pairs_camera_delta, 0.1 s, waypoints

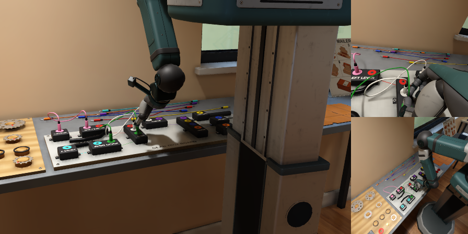R -121 25 1105, -50 81 30, 9 -30 95, 0, tips 18 35 107, 19 55 109, 6 43 74. Base. Camera 426, 2 -95 -31

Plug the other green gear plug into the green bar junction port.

position x=-1 y=+1 z=+1 rotation rx=+0.2 ry=+0.1 rz=+0.4 thumb thumb_x=+0 thumb_y=+2 thumb_z=-2 index index_x=+1 index_y=-4 index_z=-3 middle middle_x=+0 middle_y=+0 middle_z=-2 | base forward=+1 left=+0 turn_left=-0.1
